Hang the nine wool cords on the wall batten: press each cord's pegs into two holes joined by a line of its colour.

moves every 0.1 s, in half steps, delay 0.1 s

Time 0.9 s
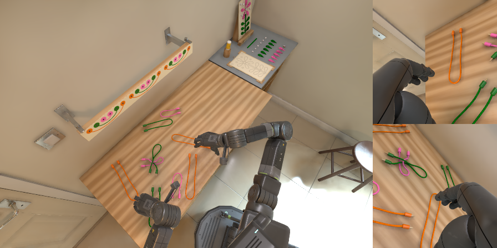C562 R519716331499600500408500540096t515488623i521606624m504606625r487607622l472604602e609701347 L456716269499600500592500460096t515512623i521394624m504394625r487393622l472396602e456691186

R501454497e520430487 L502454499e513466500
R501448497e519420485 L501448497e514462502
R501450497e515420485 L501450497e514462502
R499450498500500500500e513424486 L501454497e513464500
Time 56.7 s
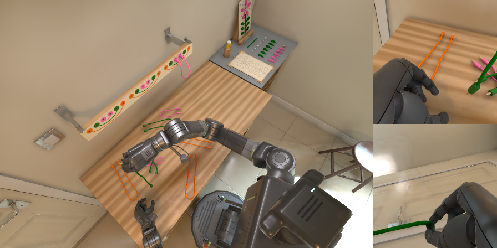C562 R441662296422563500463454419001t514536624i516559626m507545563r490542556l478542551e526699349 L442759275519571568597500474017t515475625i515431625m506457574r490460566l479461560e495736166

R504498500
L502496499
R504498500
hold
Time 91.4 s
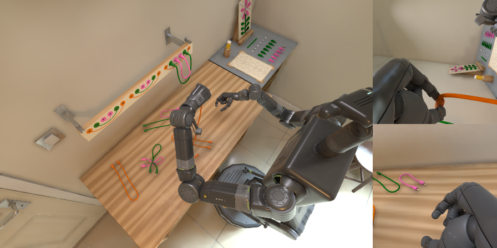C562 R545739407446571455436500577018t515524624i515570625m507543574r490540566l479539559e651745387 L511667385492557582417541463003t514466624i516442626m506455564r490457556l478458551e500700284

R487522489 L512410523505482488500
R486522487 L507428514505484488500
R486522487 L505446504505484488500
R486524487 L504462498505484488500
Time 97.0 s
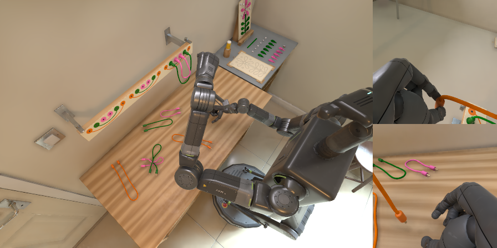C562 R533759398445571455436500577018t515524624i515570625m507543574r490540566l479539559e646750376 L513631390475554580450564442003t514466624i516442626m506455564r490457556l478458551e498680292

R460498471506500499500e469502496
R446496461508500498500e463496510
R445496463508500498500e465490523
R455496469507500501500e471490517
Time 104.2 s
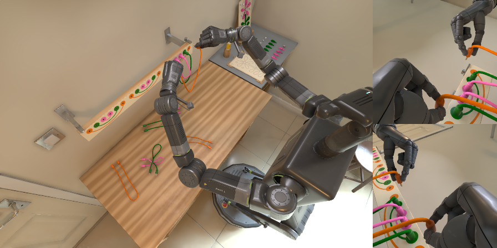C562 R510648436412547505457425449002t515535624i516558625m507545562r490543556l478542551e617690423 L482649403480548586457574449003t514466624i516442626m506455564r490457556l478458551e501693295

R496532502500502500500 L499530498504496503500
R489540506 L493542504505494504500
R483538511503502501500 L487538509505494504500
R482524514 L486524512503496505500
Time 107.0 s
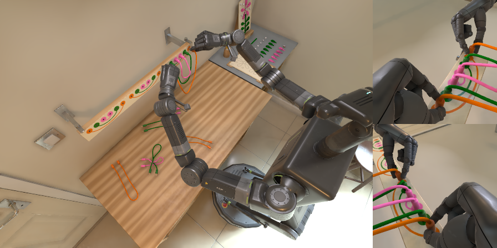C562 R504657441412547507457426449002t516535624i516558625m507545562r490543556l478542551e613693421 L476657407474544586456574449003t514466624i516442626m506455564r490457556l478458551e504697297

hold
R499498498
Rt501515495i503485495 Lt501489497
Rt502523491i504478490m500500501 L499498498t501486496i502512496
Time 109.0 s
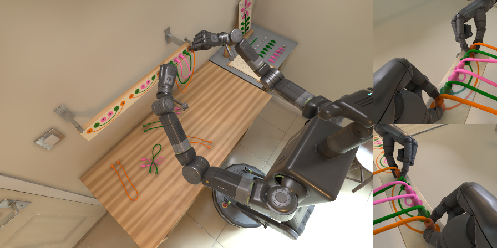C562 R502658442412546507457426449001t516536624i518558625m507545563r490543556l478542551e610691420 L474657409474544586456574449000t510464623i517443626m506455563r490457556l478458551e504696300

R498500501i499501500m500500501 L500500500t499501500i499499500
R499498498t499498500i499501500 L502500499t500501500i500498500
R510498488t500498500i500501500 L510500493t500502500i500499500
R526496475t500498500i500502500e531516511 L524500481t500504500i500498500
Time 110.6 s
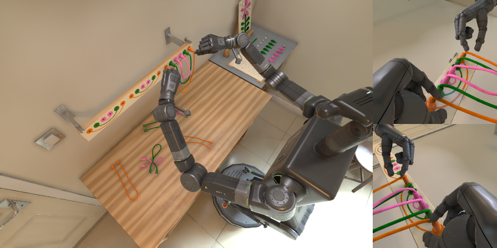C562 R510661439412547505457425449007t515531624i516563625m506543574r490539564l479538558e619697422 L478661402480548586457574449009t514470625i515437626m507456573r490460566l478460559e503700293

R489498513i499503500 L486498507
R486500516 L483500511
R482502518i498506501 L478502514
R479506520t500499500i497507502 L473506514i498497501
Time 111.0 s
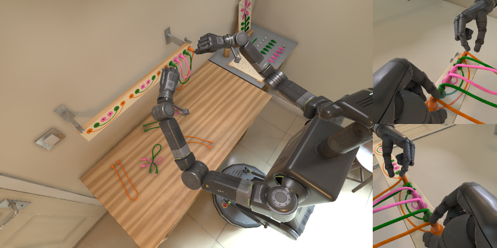C562 R509660440412547504458425449005t515531624i517559624m506544574r490540566l479539559e617695421 L477660403481548586456574449008t514470625i516439625m507456574r490460566l478460559e503699295

R476508524i497509502 L472508515i498496501
R478508523 L471510513i497495501
R480506522i496510503 L472510512
Ri495512503 Li497497500
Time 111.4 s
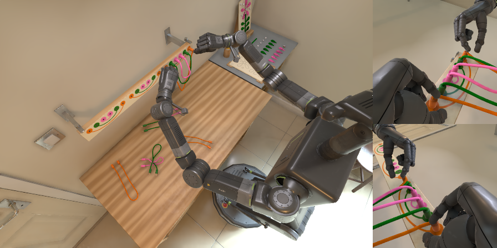C562 R508660441412547504458426448006t515530624i517558623m506544574r490540566l479539559e614694421 L476660404481547586455574450009t514470625i516437626m507456574r490460566l478460559e504697297

R482508521i495512503
hold
Ri495512502 Li497497500
hold
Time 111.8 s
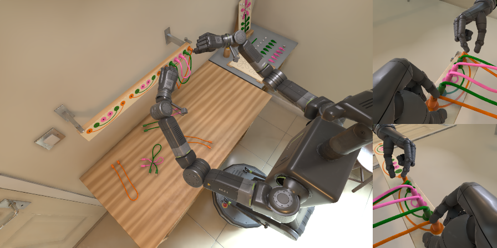C562 R508661441412547504458426448007t515530624i516561625m506544574r490540566l479539559e614694421 L476660404482547586455574450009t514470625i516437625m507456574r490460566l478460559e504697298

Ri494512502
Ri494513502 Li497498501
hold
hold
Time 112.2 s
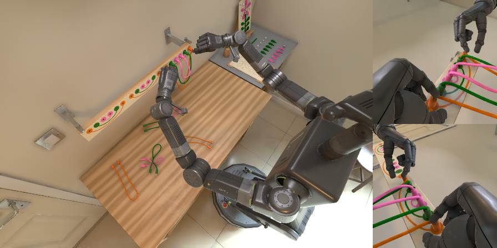C562 R508661441412547504458426448007t515530624i516561625m506544574r490540566l479539559e613694421 L476660404482547586455574450009t514470625i516436625m507456574r490460566l478460559e504697298

R490500507t500497500i494517501 L488504504t501503500i496493501
R503496496t500494500i493522500 L503498496t501505500i496491501
R527492486i494522500 L512496480i496490501e488512464
R552490480i494522500 L520494460i496490500
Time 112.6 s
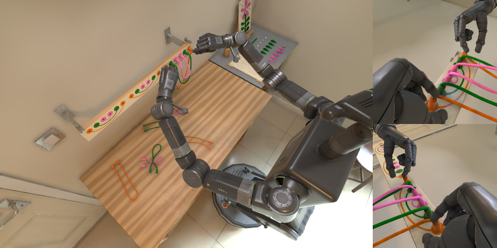C562 R508661441412547504458426448011t515527624i515564625m506544574r490540566l479539559e615695421 L477660404481547586456574449012t515472625i515436625m507456574r490460566l478460559e504698297

R580500463488506499500i496514499e592532517 L533494438495494503500i497490500
R599516451478510496500i501492499 L547500421489488506500i498496499
R597540448468512494500i502486500 L547524421486484507500i501503500
R576564456464512492500i502487500 L537552436483484507500i501506500
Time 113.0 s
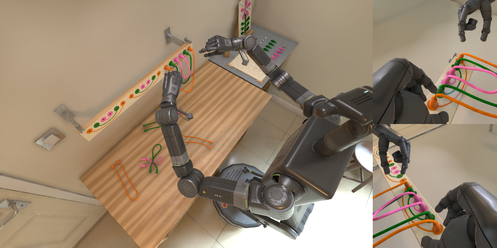C562 R521662436413549505454423456024t515524624i513583625m506544574r490540566l479539559e633701425 L481661394476550583457571444019t515475625i514425626m507456574r490460566l478460559e500701284

R554582465461514491500 L517576455481484507500i501505500
R542588469461514491500 L508584467480484508500
R536586470462516493500 L504588473480482508500
R536582470464516492500 L508586476481482507500
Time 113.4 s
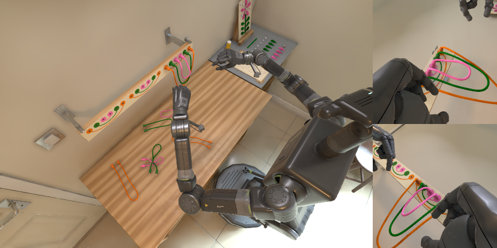C562 R535677428416555500446418482018t515524624i515571625m506543574r490540566l479539559e654709422 L486674383464558573461561431017t515475625i515431626m507456574r490460566l478460559e500706271

R534576471465516489500 L507586478482482509500
R531574473464516487500 L505588479482482509500
R526570477464516487500 L502590481482482509500
R525566478464516487500 L499590485481482507500
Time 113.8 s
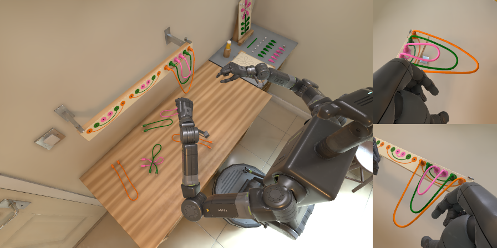C562 R542694423420560496440421508018t515524624i515571625m506543574r490540566l479539559e667712418 L487693379452564559467550420017t515475625i515431626m507456574r490460566l478460559e504713265

R524562481466518486500 L499590485480482508500
R523558484465518484500 L500588487480482508500
R519554485465516484500 L498590488482484509500
R517550485467514484500 L497590490482482509500
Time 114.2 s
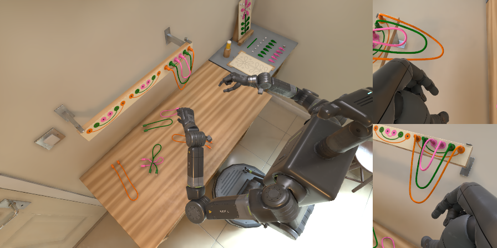C562 R547707419425566489435432534018t515524624i515571625m506543574r490540566l479539559e670723409 L486711375442568544476537410017t515475625i515431626m507456574r490460566l478460559e508720263

R515546485466514482500 L494594492482482509500
R516540487466514482500 L493590495482482509500
R513536491466514482500 L487592498481482507500
R511532490466512482500 L486590503480482508500
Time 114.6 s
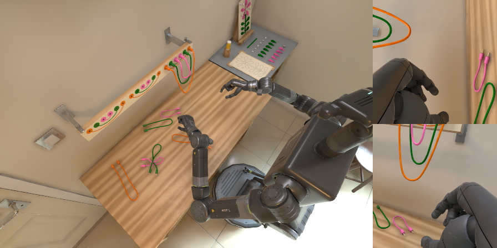C562 R551717416432570480433451555018t515524624i515571625m506543574r490540566l479539559e670729403 L485730373433569528485524404017t515475625i515431626m507456574r490460566l478460559e514727264

R507526492466512482500 L478588514480482510500
R506520495466510482500 L471580522482482509500
R505514497466510482500 L469570527486486507500
R502510499466510482500 L469554527489488506500
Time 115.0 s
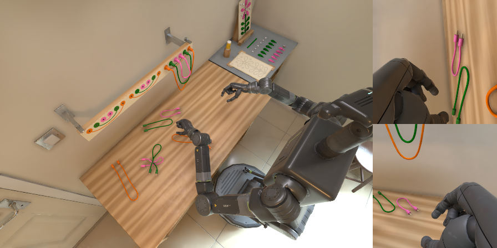C562 R553723414439573468433475570018t515524624i515571625m506543574r490540566l479539559e668731402 L480748375427567509497510401017t515475625i515431626m507456574r490460566l478460559e520733271

R500504500469508484500 L475536522493494504500
R500500500476506488500 L482522514
L489510506
R501498497496502497500
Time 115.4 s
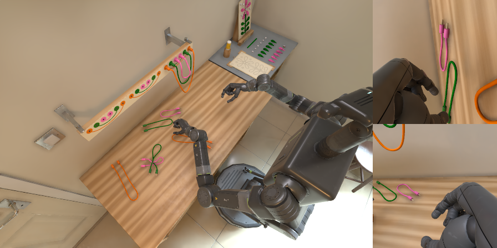C562 R553725414445571456436498577018t515524624i515571625m506543574r490540566l479539559e664730404 L475757379425566501502504400017t515475625i515431626m507456574r490460566l478460559e522733278

hold
hold
hold
hold
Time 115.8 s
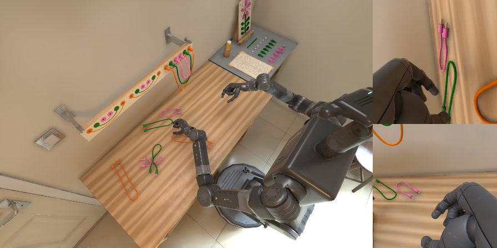C562 R554725414445571455437500577018t515524624i515571625m506543574r490540566l479539559e664730405 L474757380425566502501504400017t515475625i515431626m507456574r490460566l478460559e522733278

hold
hold
hold
B500503500
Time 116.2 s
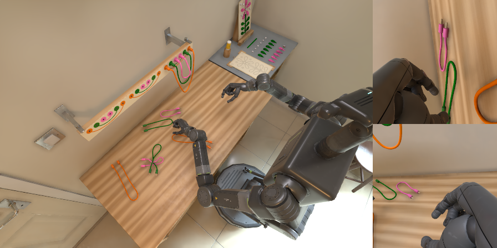C562 R554725414445571455437500577018t515524624i515571625m506543574r490540566l479539559e664730405 L474757380425566502501504400017t515475625i515431626m507456574r490460566l478460559e522733278

B500511500
B500523500
B500536501
B500547501
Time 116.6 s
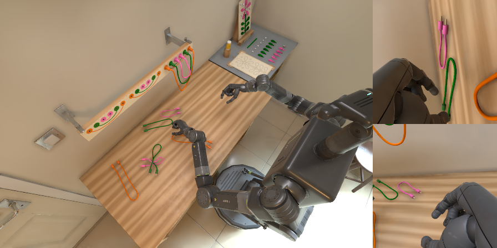C562 R551725411445570455437500577018t515524624i515571625m506543574r490540566l479539559e660730401 L472757377425566502501504400017t515475625i515431626m507456574r490460566l478460559e518733274

B499554501
B499560501
B500562501
B500564501
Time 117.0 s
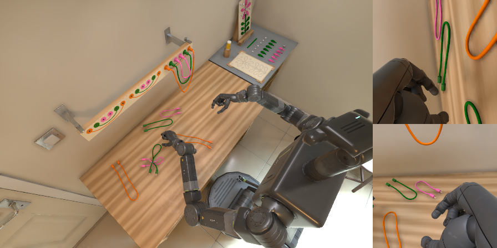C562 R535725392445571455436500577018t515524624i515571625m506543574r490540566l479539559e645730384 L456757358425566502502505400017t515475625i515431626m507456574r490460566l478460559e504733256

B500561501
B500556501
B500549500
B499541500
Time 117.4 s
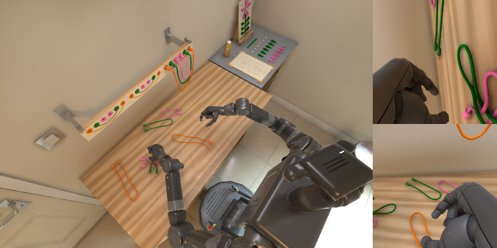C562 R517725371445571455436500577018t515524624i515571625m506543574r490540566l479539559e628730363 L438757337425566501502505400017t515475625i515431626m507456574r490460566l478460559e486733236

B499530500
B500519501
hold
hold
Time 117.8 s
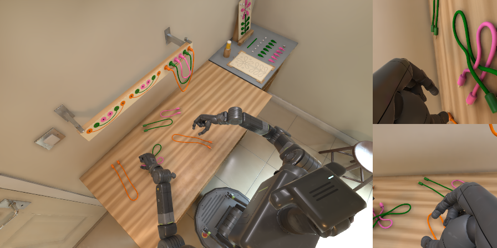C562 R508725360446571455436499577018t515524624i515571625m506543574r490540566l479539559e619730352 L429757325425566502502505400017t515475625i515431626m507456574r490460566l478460559e478733225

hold
hold
hold
hold
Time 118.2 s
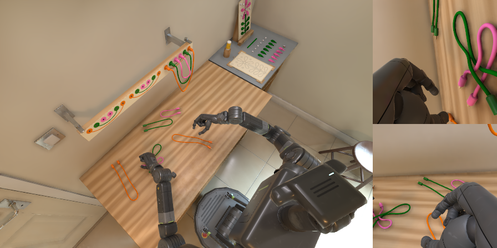C562 R509725362445570455436500577018t515524624i515571625m506543574r490540566l479539559e619730353 L430757327425566501502504400017t515475625i515431626m507456574r490460566l478460559e478733225

hold
hold
hold
L497520499
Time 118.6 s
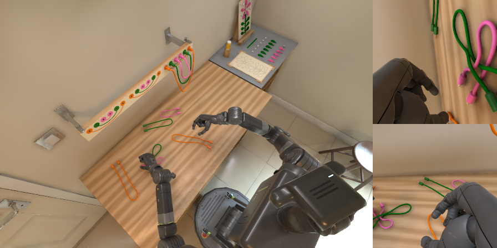C562 R508725361445571455436500577018t515524624i515571625m506543574r490540566l479539559e619730352 L429757326425566501502504400017t515475625i515431626m507456574r490460566l478460559e477733225

L494544501
L494562501500502500500
L496562500
L496550497
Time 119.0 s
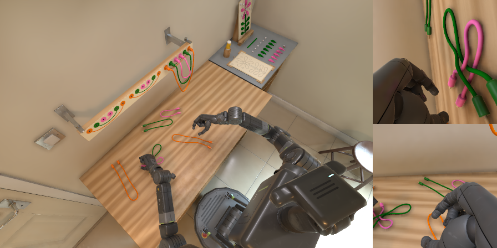C562 R508725361445571455436500577018t515524624i515571625m506543574r490540566l479539559e619730352 L429765327425566502502504400017t515475625i515431626m507456574r490460566l478460559e479735225

L499534498
L501516497501502502500
hold
hold
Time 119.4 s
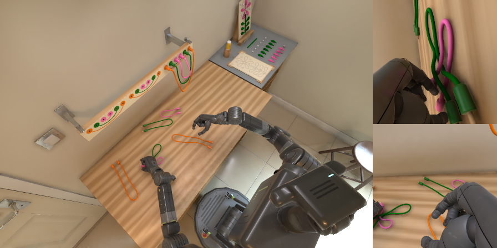C562 R508725361445571455436500577018t515524624i515571625m506543574r490540566l479539559e619730352 L428772327425566502501504400017t514475625i515431626m507456574r490460566l478460559e482736226

L499500498t502500500
hold
L499502498t501494500i500506500
L499504498
Li501507500
Lt503494500i501507500
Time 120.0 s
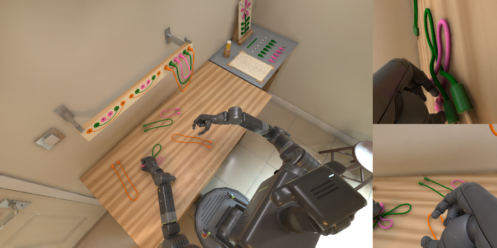C562 R509725361445571455436500577018t515524624i515571625m506543574r490540566l479539559e619730352 L428773326424565503501504400012t512472625i515435626m507456574r490460566l478460559e482736225

L499504498t503494500i501507500
L501504497t502494499i501508499
Lt502493500i501509499
Li501509499
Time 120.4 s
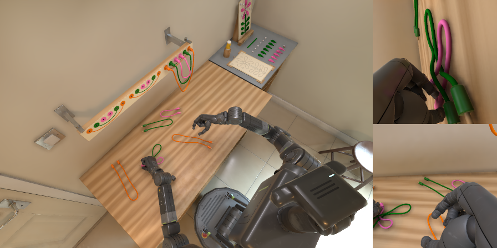C562 R509725361445571455436500577018t515524624i515571625m506543574r490540566l479539559e619730352 L428773327424565503500505400004t513467625i515439627m507456574r490460566l478460559e482736226

Lt502496499i501508498
Lt503489496i503514495m500501497r500500498l501500498
L498490496t504483493i504520491r500500497
L500462496m500500497l501500497
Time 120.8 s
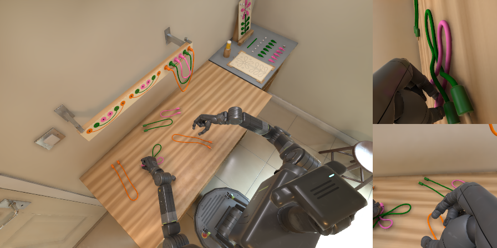C562 R509725361445571455436500577018t515524624i515571625m506543574r490540566l479539559e619730352 L428773327424565503500505400002t513465625i515441627m507456574r490460566l479460559e482737225

L508428489t502481493i503520492m500500497r500500497
L524402476499500498500t502486496i501514496m500500497r500500497l500500498
L540398464498502496500t502490497i500509497m500500497l500500498
L551398460496504493500t502488496i500512496m500500497r500500497l500500498
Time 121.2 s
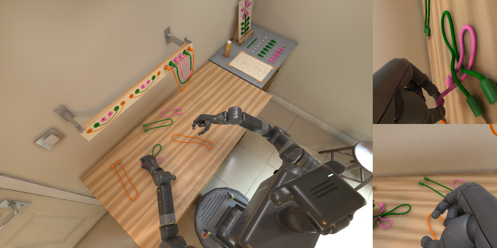C562 R508725361445571455436500577018t515524624i515571625m506543574r490540566l479539559e619730352 L430761325425566503500505400001t514465624i517443626m507456570r490460562l479460556e479735223

L555402471494506492500t503486496i502514495m500500497l500499498
L556404496491506491500t503484495i502515495m500500497r500499497l500499498
R493504495 L548402518490508489500t503482494i503517494m500500497l500499498
R483512489 L534398527489510488500t503481494i503519493r500499498l500499498
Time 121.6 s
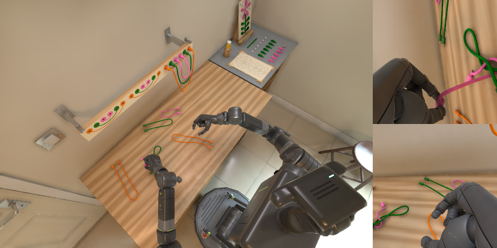C562 R508725361445571455436500577018t515524624i515571625m506543574r490540566l479539559e619730352 L441742320428569503497501400001t514466624i517442626m507456566r490460559l479460553e474731221

R469522480 L518394527487512489500t503480493i503520492m500499498r500499498
R458530472 L508396520486516487500t503486496i501514495l500499499
R452534469 L503406514489518488500t503491498i500510497m500499499r500499499
R449536468 L500420509492522488500r499499500
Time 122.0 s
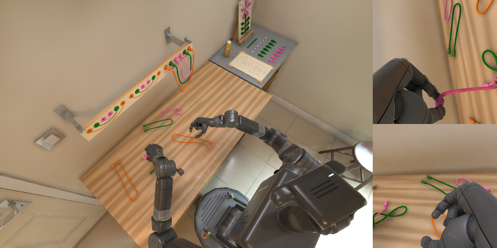C562 R503729358446571455436500577018t515524624i515571625m506543574r490540566l479539559e614733350 L446722325434575503488493401001t514465625i516442626m507456563r490458556l478458551e468721234

R449536468 L502438504496524488500t502489497
R451538467 L501448497502528490500
R451536467 L499458494508530494500
R451536467 L498468492514530497500
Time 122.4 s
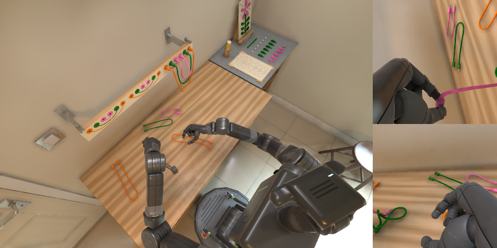C562 R493737351446571455436500577018t515524624i515571625m506543574r490540566l479539559e606738345 L447709327441580511471492405002t515466625i516442627m507455563r490458556l478458551e464712238

R452536469 L498478492521528496500
R452536469 L499484494525526496500
R452536469 L498484492529526496500t501489497m500500501
R452538469 L498486492532526497500
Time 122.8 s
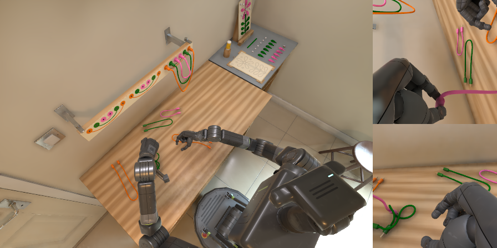C562 R483745345446571455436500577018t515524624i515571625m506543574r490540566l479539559e598742340 L447704327447579532452504412002t515466625i516442627m507455563r489458556l478458551e463713232

R452538469 L498486492532522497500
R450536469 L499486494528518497500
R456534471 L500482496519512497500
R462530475 L501476497508506498500
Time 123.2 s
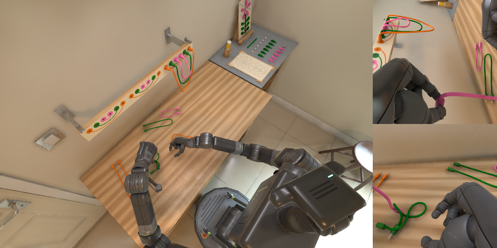C562 R473753339446571455436500577018t515524624i515571625m506543574r490540566l479539559e590744334 L446701327456570556440523424002t514466625i516442627m507455564r489458556l478458551e465719225

R471524479e476500488 L504466500
R479514486e484496499 L504460500
R489508492e491496505 L503466501
L503480501
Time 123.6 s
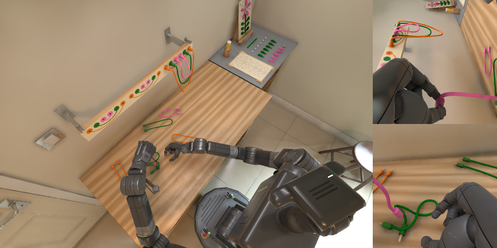C562 R466758334446571455436500577018t515524624i515571625m506543574r490540566l479539559e585745331 L446695327458568560438526426002t514466625i516442627m507455564r489458556l478458551e464717226

hold
hold
hold
hold
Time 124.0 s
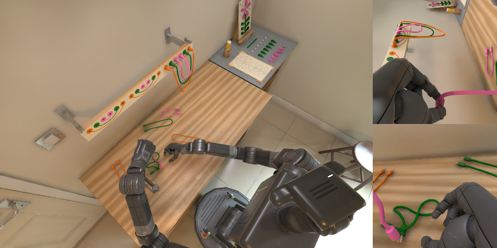C562 R465759334445571455436500577018t515524624i515571625m506543574r490540566l479539559e584744331 L446693327458569559438526426002t514466625i516442627m507455564r489458556l478458551e463716227

hold
R501498502
L503498501
hold
